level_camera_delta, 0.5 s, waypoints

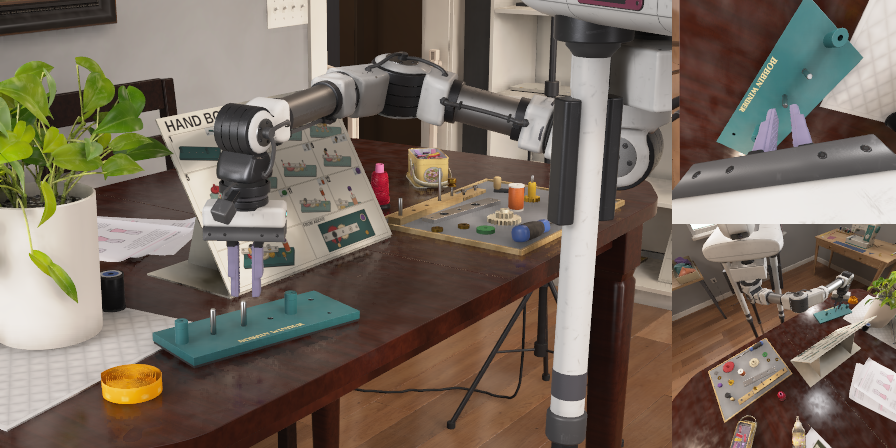R -131 510 1478, -2 100 1, -100 -2 3, 18. Base. Camera 583, 0 27 96, 100 1 0

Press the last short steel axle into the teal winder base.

R597453660499510499504 B500500500
